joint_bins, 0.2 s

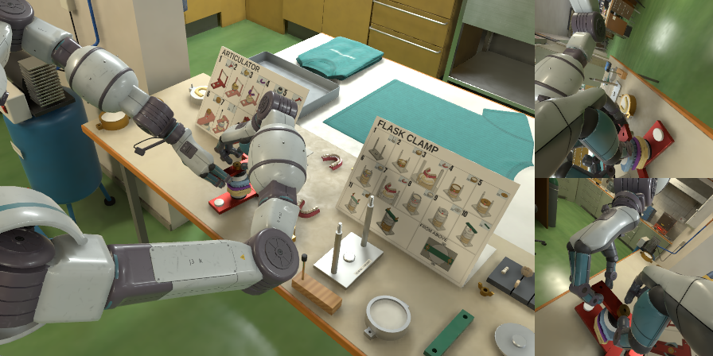R joints 79 16 -54 76 87 -85 -57, 730 82 122, -1 2 -100, -28 96 2, 16, tips 25 33 133, 26 83 136, 8 54 91. L joints 123 49 -127 119 53 -16 -11, 655 82 122, 58 -5 -81, 8 100 0, 26, tips 21 -34 153, 29 -80 155, 6 -81 154. Torso joints 511. Base. Camera -7 -818 1051, 53 55 -64, 72 -69 0

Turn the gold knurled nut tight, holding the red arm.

128 128 128 128 128 128 128 24 128 131 128 129 124 128 128 128 128 128 128 128 128 128 128 128 25 128 128 128 128 128 128 128 128 128 128 128 128 128
